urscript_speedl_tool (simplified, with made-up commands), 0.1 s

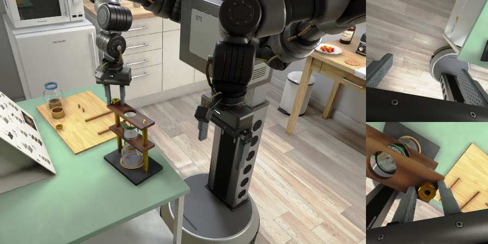R -211 569 941, 0 100 0, -100 0 5, 37. L 104 440 537, 0 100 0, -61 0 79, 110. Base. Camera 820, 3 57 82, 100 -5 0

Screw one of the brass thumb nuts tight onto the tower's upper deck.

right: speedl(in_tool([0.001, 0.001, -0.004, 0.00, 0.01, -1.94]), a=5)
right: rq_move(170)
left: speedl(in_tool([0.000, 0.000, 0.000, 0.00, 0.00, 0.00]), a=5)
left: rq_move(0)
set_base([0.000, 0.000, 0.00])
